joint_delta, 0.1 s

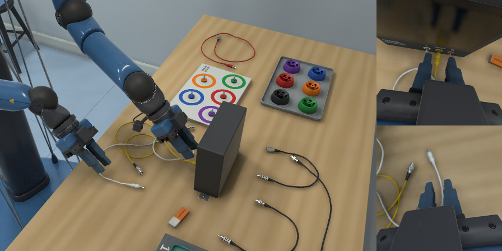R joints -38 -7 89 -25 -43 38, 469 8 56, 68 17 -71, 23 -97 0, 18. L joints -9 9 76 -23 -49 36, 622 193 77, 63 19 -75, 29 -96 0, 26. Torso joints 818. Base. Camera 1046 -364 846, -44 57 -70, 76 64 4

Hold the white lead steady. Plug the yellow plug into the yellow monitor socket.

R481457592505448496500 L484458602507438489500 B500500500
